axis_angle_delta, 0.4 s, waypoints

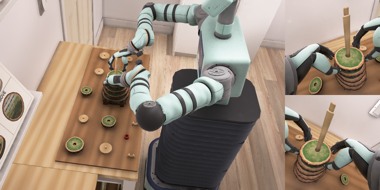R 454 -14 157, 5 33 -94, 99 -13 0, 39, tips 13 13 104, 20 65 105, 5 65 105. L 455 76 155, 4 -49 -87, -100 -9 0, 38, tips 13 -14 104, 18 -65 105, 4 -65 105. Base. Camera 347 1019 1083, -2 -69 -72, -99 -8 10

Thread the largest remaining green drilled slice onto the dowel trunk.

right position: -0.2 -0.4 0.0; rotation: 0.93 0.30 -0.19 0.3; gripper: 2.2; thumb: 0.9 0.5 -0.1; index: 0.0 -0.5 -0.1; middle: 0.0 0.2 0.0
left position: -0.1 0.3 0.0; rotation: -0.75 0.40 0.53 0.2; gripper: 3.5; thumb: 0.9 -0.2 0.0; index: 0.0 0.3 0.0; middle: 0.0 -0.2 0.0
